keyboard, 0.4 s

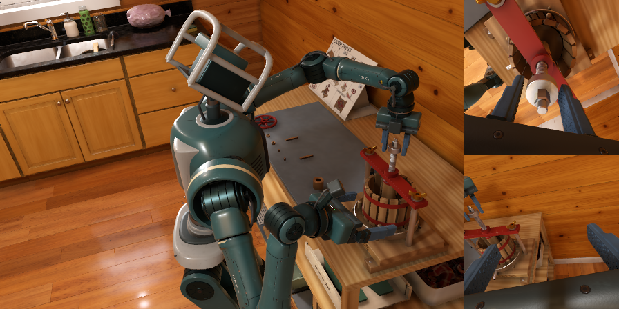R 222 608 652, 87 31 39, 41 0 -91, 110. L 403 712 1024, 0 100 0, 86 0 -51, 44. Base. Camera 1047, -6 55 83, 99 10 0

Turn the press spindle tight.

L> q10 x44
